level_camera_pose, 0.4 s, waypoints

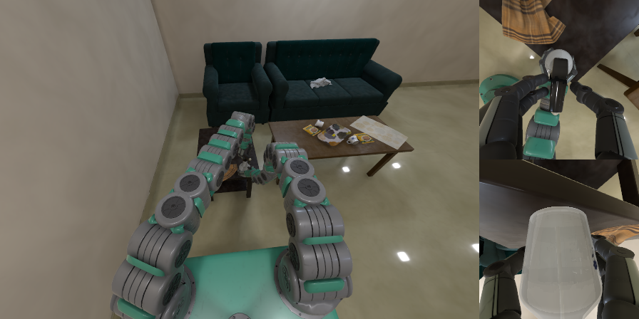R 30 1004 767, -44 56 70, -84 0 -54, 57, tips 0 -38 145, 12 39 147, -12 33 146. L 41 819 750, 0 100 0, 72 0 70, 33, tips 0 26 146, 12 -24 147, -12 -24 146. Camera 1038, 0 76 65, 100 0 0
R508751442456556570416500446057t500500500i500500500m500500500 L510705438500600500572500570033t500500500i500500500m500500500

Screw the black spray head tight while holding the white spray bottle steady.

R507751442456556570416500446042t500527494i500473495m500484497 L510705438500600500572500570006t500490500i500508500m500508501
